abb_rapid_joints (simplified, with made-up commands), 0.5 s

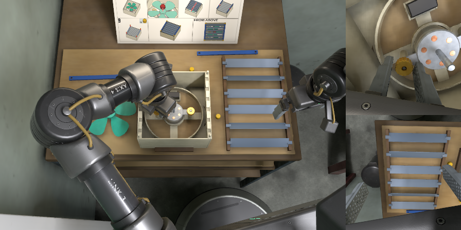R joints 151 16 -121 132 -43 36 -155, 355 -126 256, 0 0 -100, 0 100 0, 110. L joints 112 27 -120 109 -65 12 -61, 503 211 74, 0 0 -100, -77 -63 0, 31. Torso joints 725. Base. Camera 168 260 1045, 30 -9 -95, -25 -97 1
T_ROB_R: MoveAbsJ [150.7,16.5,-121.1,132.0,-42.8,36.5,-155.1], v10, fine, tool0;
T_ROB_R: g_MoveTo 110.0;
T_ROB_L: MoveAbsJ [111.7,26.9,-119.6,109.2,-65.4,12.1,-60.9], v10, fine, tool0;
T_ROB_L: g_MoveTo 30.5;
Set_torso [725.1];
Set_base [0.0,0.0,0.0];

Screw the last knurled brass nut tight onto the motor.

T_ROB_R: MoveAbsJ [150.8,16.5,-121.1,131.9,-42.8,36.6,-155.2], v10, fine, tool0;
T_ROB_L: MoveAbsJ [108.7,28.4,-114.3,108.9,-70.2,10.7,-0.1], v50, fine, tool0;
Set_base [0.1,0.0,0.0];
